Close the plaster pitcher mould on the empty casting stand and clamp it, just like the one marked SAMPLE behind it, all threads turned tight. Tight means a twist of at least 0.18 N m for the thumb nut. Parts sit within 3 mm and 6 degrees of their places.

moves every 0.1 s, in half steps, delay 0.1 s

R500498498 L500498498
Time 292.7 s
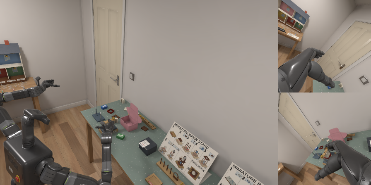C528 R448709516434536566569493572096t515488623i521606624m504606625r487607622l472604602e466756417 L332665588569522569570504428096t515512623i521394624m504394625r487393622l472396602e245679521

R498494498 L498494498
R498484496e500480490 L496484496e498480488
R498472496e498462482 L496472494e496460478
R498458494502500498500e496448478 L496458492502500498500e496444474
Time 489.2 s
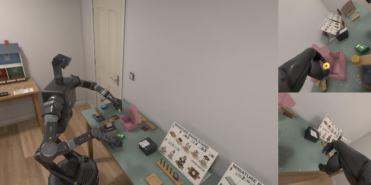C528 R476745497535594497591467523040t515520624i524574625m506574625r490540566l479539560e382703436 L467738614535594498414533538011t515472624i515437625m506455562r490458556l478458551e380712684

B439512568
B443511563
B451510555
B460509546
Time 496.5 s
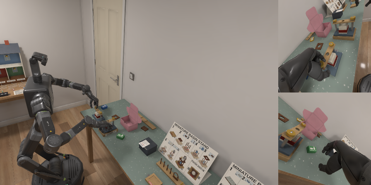C528 R451746538534594507580467549040t515520624i524574625m506574625r490540566l479539560e379703452 L402756639497597478401500511018t515477624i515430625m506457573r490460565l479461560e308713687

L518498522518498498500i500499500
L494498532518498498500i500498500
L494498534518498496500t496499500i500498500
L506498536516498496500t492497500
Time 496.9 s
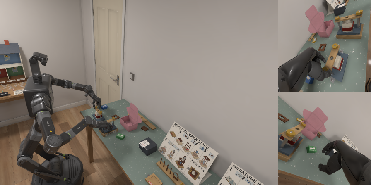C528 R451746538534594507580467549040t515520624i524574625m506574625r490540566l479539560e379703452 L408756641498599489400499510020t521479624i515431625m506457574r490460565l479461560e314714685

L514498536516498498500t492494499
L482498528510498498500t493492499
L438500514t498494499
L442500494502498500500t501500500
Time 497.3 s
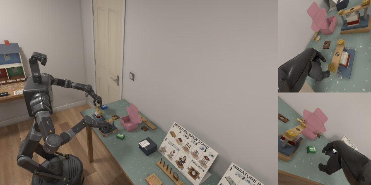C528 R451746539534594507580467549040t515520624i524574625m506574625r490540566l479539560e379703452 L408756648500600499400500508018t513477624i515430625m506457574r490460565l479461560e313712686

L480498476t503501500
L504498466500498500500
L504498462t501501500
L492498458498500500500i501504500
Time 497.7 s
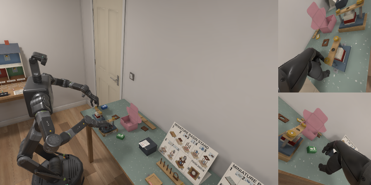C528 R451746539534594507580467549040t515520624i524574625m506574625r490540566l479539560e379703452 L402756646501600500400501506019t515476624i514426625m506457574r490460565l479461560e309713687

L484498460i501507500
L516500472500498500500i501509500
L558500488i501509499
L554498510i500502499
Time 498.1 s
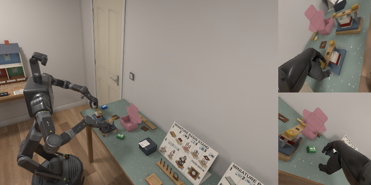C528 R451746538534594507580467549040t515520624i524574625m506574625r490540566l479539560e379703452 L402756638501600500400501506018t515477624i515430626m506457574r490460565l479461560e312716684

L516498526500498500500i500498500
L492498534e482484516
L492498538500498500500
L506498542500498500500t493498500
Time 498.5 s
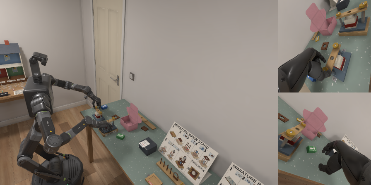C528 R451746538534594507580467549040t515520624i524574625m506574625r490540566l479539560e379703452 L408756641500600500400500504020t521478624i515430625m506457574r490460565l479461560e316715683

L512500542t492495500
L480498530500498498500t493492499
L438500512500498500500t497493499
L444500490500498500500t501499500
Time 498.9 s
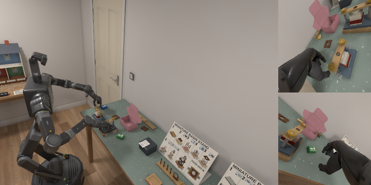C528 R451746539534594507580467549040t515520624i524574625m506574625r490540566l479539560e379703452 L408756648500600500400500503019t513477625i515430625m506457574r490460566l479461560e313713686

L482498474500498500500t503501500
L506496466500498500500
L504498462
L492498458498500500500
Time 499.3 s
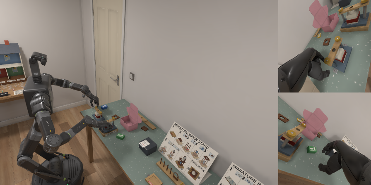C528 R451746539534594507580467549040t515520624i524574625m506574625r490540566l479539560e379703452 L401756646501600500400501501020t515476624i514426626m506457574r490460566l479461560e309713686

L486500462500498500500i501507499
L518500474i501509499
L558500492500498502500i501509499
L554496512i500501500
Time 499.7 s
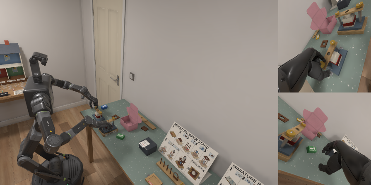C528 R451746538534594507580467549040t515520624i524574625m506574625r490540566l479539560e379703452 L402756638501600500400501500018t515476624i515430625m506457574r490460566l479461560e312716683

L514498526500498500500
L490498534i500498500
L492498538t496499500
L504498542502498498500t493498500i500499500
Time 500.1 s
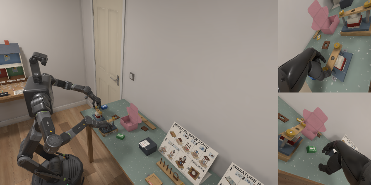C528 R451746538534594507580467549040t515520624i524574625m506574625r490540566l479539560e379703452 L408756641500600499400500499019t521478625i515431625m506457574r490460566l479461560e316716682

L510500542500496500500t491495499
L478500528t492492498
L438500508500498500500t497493499e444484526
L444498488t501499500
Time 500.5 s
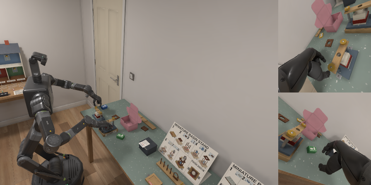C528 R451746539534594507580467549040t515520624i524574625m506574625r490540566l479539560e379703452 L407756648500600499400500497019t513477624i515430625m506457574r490460566l479461560e313714685

L484496474500498500500t503501501
L508498466500498500500
L508500462
L494500458500500500500
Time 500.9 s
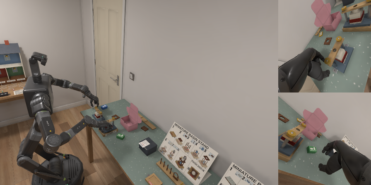C528 R451746539534594507580467549040t515520624i524574625m506574625r490540566l479539560e379703452 L401756645501600500400501495020t514476625i514427626m506457574r490460566l479461560e310714686

L488498460i501506500
L518498474500498500500i501508499
L560498494i501508499
L552498516498498500500i500502500
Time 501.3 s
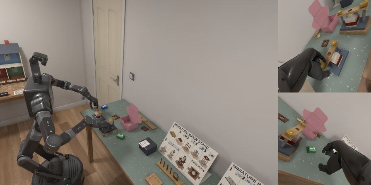C528 R451746538534594507580467549040t515520624i524574625m506574625r490540566l479539560e379703452 L403756638501600500400501494019t514477625i515429626m506457574r490460566l479461560e314717683

L512500528498498500500i500499500
L488500534500498500500
L488498538502498500500
L500498542502498500500t493499499
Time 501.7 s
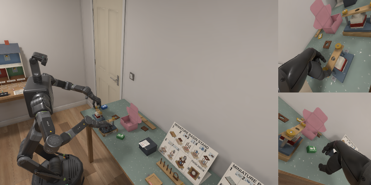C528 R451746538534594507580467549040t515520624i524574625m506574625r490540566l479539560e379703452 L408756641500600499400500493019t521477625i516431625m506457574r490460566l479461560e317717682

L508500544t491496498
L478500528500498498500t492493498
L438500504t497494499
L444498484500498500500t501499500
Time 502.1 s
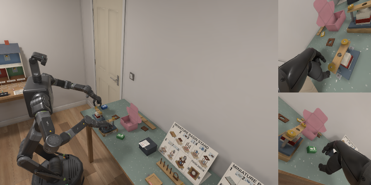C528 R451746539534594507580467549040t515520624i524574625m506574625r490540566l479539560e379704452 L407756648500600500400500491019t513477624i516430625m506457574r490460566l479461560e313715684

L484496472500498500500t503501501
L510498468500498500500
L510500464e524508488
L498500458498498500500
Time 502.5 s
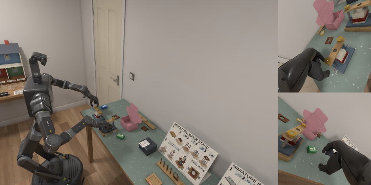C528 R451746539534594507580467549040t515520624i524574625m506574625r490540566l479539560e379703452 L401756645501600500401501489020t514477624i514427626m506457574r490460566l479461560e310716684

L486498458i501506500
L482498470i501508500
Li501508499
Li500502500
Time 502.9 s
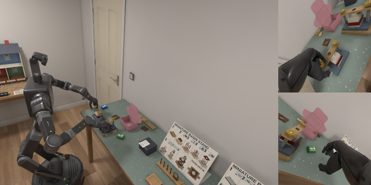C528 R451746538534594507580467549040t515520624i524574625m506574625r490540566l479539560e379703452 L400756638501600499401501488019t515477625i515429626m506457574r490460566l479461560e312718682

Li499499500
Li499498500
hold
L500500502i500498500
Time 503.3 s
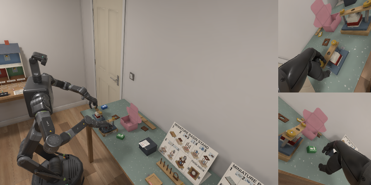C528 R451746539534594507580467549040t515520624i524574625m506574625r490540566l479539560e379703452 L400756638501600499401501488018t515477625i515431626m506457574r490460566l479461560e312718682

L500500502
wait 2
L540498506
L572498512500498500500
L554498520
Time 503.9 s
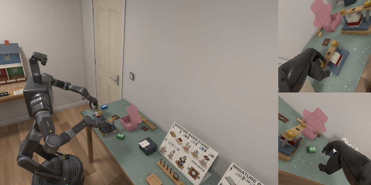C528 R451746539534594507580467549040t515520624i524574625m506574625r490540566l479539560e379703452 L403756638501600499401501488019t515477625i515429625m506457574r490460566l479461560e314718682

L506500526500498500500
L484498534502498500500
L486498538502498500500t495498499
L500500544t492497499
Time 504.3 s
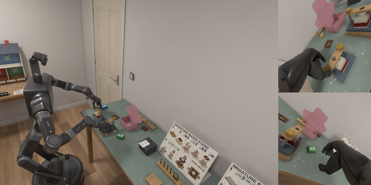C528 R451746538534594507580467549040t515520624i524574625m506574625r490540566l479539560e379703452 L409756642500600499401500487021t521479625i515429625m506457574r490460566l479461560e317718681

L504500542500498500500t491493499
L472498522500496498500t494491499
L434500496t499495500
L448500478500498500500t502500500i500501500
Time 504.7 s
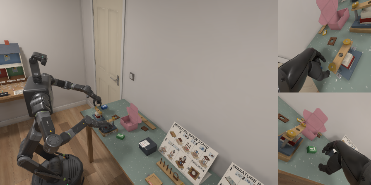C528 R451746539534594507580467549040t515520624i524574625m506574625r490540566l479539560e379703452 L407756649500600500401500485018t512476624i515429625m506457574r490460566l479461560e313716684

L490496472t503502500
L514498470
L512498466498498500500e526508488
L498498458
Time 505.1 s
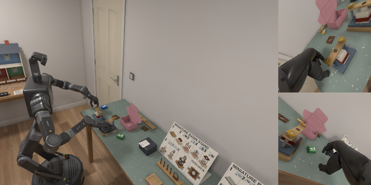C528 R451746539534594507580467549040t515520624i524574625m506574625r490540566l479539560e379703452 L401756645501600500401501483019t515476624i514427626m506457574r490460566l479461560e311717683

L494498460i501506499
L526500480500500500500i501508499
L560498504i501508499
L546498522500498500500i500501500
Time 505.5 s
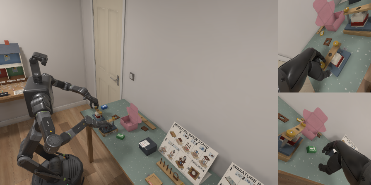C528 R451746538534594507580467549040t515520624i524574625m506574625r490540566l479539560e379703452 L404756638501600499402501482018t515477624i515430625m506457574r490460566l479461560e315719681

L506498528i500499500
L484500534500498500500i499498500
L486500538502496500500t495499500
L496500544t492498500
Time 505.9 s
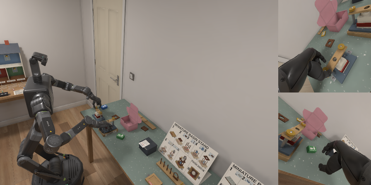C528 R451746538534594507580467549040t515520624i524574625m506574625r490540566l479539560e379703452 L409756642500600499402500481019t522478624i515431625m506457574r490460566l479461560e317718680

L502500544t490495499
L470498522500498500500t492491499
L436500494t498495499
L452498476500498500500t502499500
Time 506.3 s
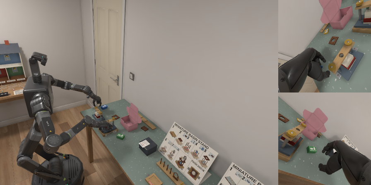C528 R451746539534594507580467549040t515520624i524574625m506574625r490540566l479539560e379704452 L406756649500600500402500479018t512477624i515430625m506457574r490460566l479461560e313717683

L492498472t503501500
L514498470500498500500
L512498466i501500500
L500498460498500500500e518508488
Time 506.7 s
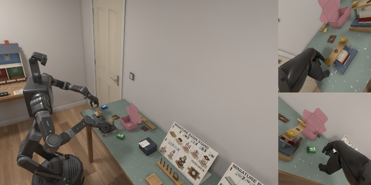C528 R451746539534594507580467549040t515520624i524574625m506574625r490540566l479539560e379703452 L401756645500600500403500477019t514476624i514427625m506457574r490460566l479461560e312718682

L496500460498498500500i502506500e516508488
L528500482500498500500
L560498506i501508499
L544498524500498500500
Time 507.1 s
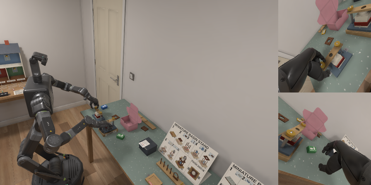C528 R451746538534594507580467549040t515520624i524574625m506574625r490540566l479539560e379703452 L404756638500600500403500476018t514476624i516430626m506457574r490460566l479461560e317720679

L504498530i499500500
L482500534i499498500
L484500536500498500500
L494500544502496500500t493498500
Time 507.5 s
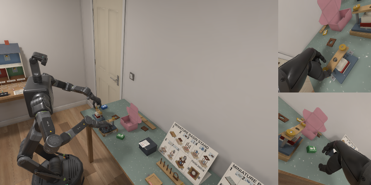C528 R451746538534594507580467549040t515520624i524574625m506574625r490540566l479539560e379703452 L409756642500600499403500476019t521478624i515431625m506457574r490460566l479461560e318719680

L500500544t491495499i500499500
L470498522t493492499
L436498490500498500500
L452498474t502499500
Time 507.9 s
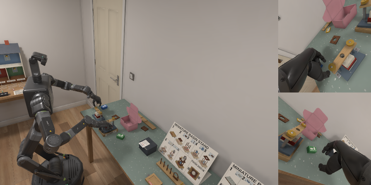C528 R451746539534594507580467549040t515520624i524574625m506574625r490540566l479539560e379703452 L406756649500600500403500474019t513477624i515430625m506457574r490460566l479461560e314718682

L494498470t503501500
L516498470500498500500
L514498466
L502500460498500500500i501504500e520508486
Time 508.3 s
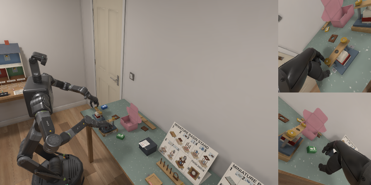C528 R451746539534594507580467549040t515520624i524574625m506574625r490540566l479539560e379703452 L401756644500600500404501472020t515476624i514426625m506457574r490460566l479461560e313719681

L498500462498500500500i501506500
L528498486500498500500i501508499
L560498512i501508499
L544498526500498500500i500503499
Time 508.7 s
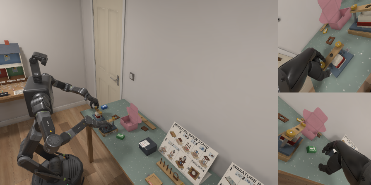C528 R451746538534594507580467549040t515520624i524574625m506574625r490540566l479539560e379703452 L404756638500600500404500471019t515477624i515429626m506457574r490460566l479461560e317721678

L502500530i500499500
L480498532500498500500
L482498536t496499500
L494500542500496500500t492498500
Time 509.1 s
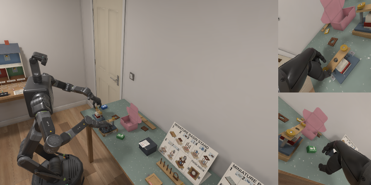C528 R451746538534594507580467549040t515520624i524574625m506574625r490540566l479539560e379703452 L409756642500600499405500470019t521478624i515431625m506457574r490460566l479461560e319720678

L496500544t491494499
L468500520500498498500t492491499
L438500488t498494499
L454500470500498500500t502499500e480502504
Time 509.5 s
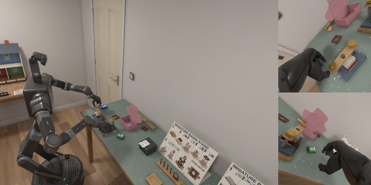C528 R451746539534594507580467549040t515520624i524574625m506574625r490540566l479539560e379703452 L405756649500600499405500468018t512477624i515430625m506457574r490460566l479461560e314719681

L496496470t503501500
L516496472500498500500
L516498468500498500500
L504500460
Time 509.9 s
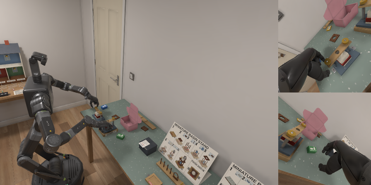C528 R451746539534594507580467549040t515520624i524574625m506574625r490540566l479539560e379703452 L401756644501600500406501466019t514476624i514427625m506457574r490460566l479461560e313720681

L502498460i501506500
L530498486500500500500i501507499
L558498516500498500500i501507499
L540498530i500501500
